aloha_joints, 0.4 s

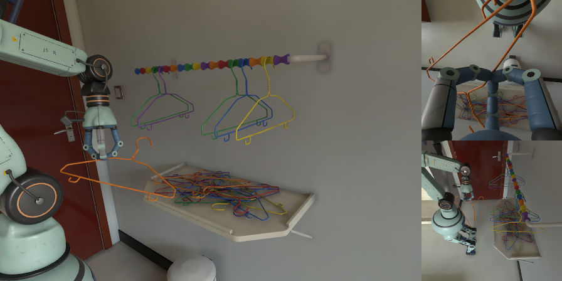R joints -2 -32 133 -9 80 -55, 153 -33 262, -16 -16 -97, 49 84 -22, 0, tips 0 -8 133, 5 5 133, -6 6 133. Torso joints 247. Base. Camera -181 -710 490, 74 62 -27, 63 -78 -7
[-0.042, -0.567, 2.323, -0.165, 1.393, -0.954, 0.00, 0.000, -0.008, 0.133, 0.005, 0.005, 0.133, -0.006, 0.006, 0.133, 0.247, 0.000, 0.000, 0.000]

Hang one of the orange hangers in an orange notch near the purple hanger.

[-0.230, -0.553, 2.308, -0.232, 1.411, -1.067, 0.00, 0.000, -0.004, 0.130, -0.001, -0.001, 0.128, -0.001, 0.001, 0.128, 0.247, 0.000, 0.000, 0.000]
